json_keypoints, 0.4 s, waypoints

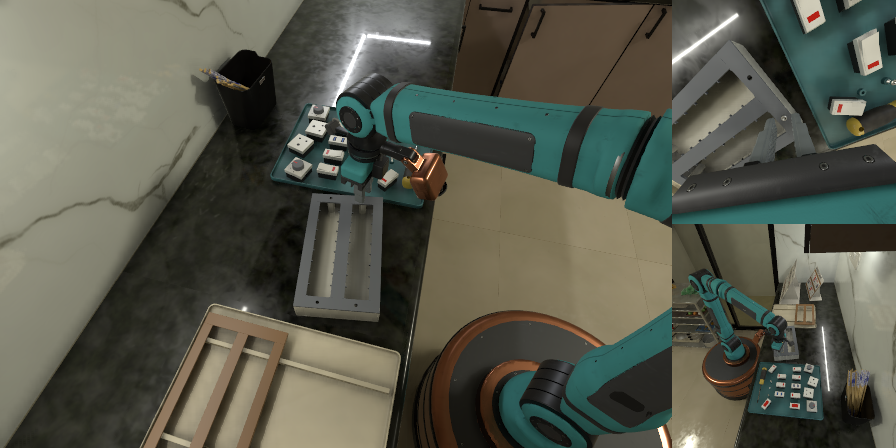R 501 -354 76, 0 0 -100, -45 -90 0, 22. Base. Camera 513 157 692, 6 -57 -82, -100 -6 -3
{"arm": {"points": [501.4, -353.3, 195.9, 510.6, -334.9, 75.9, 491.9, -372.5, 76.0]}, "base": [0.0, 0.0, 0.000]}

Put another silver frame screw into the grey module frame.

{"arm": {"points": [483.9, -392.1, 210.6, 488.2, -371.9, 90.5, 479.6, -413.0, 90.7]}, "base": [-0.2, -0.1, 0.000]}
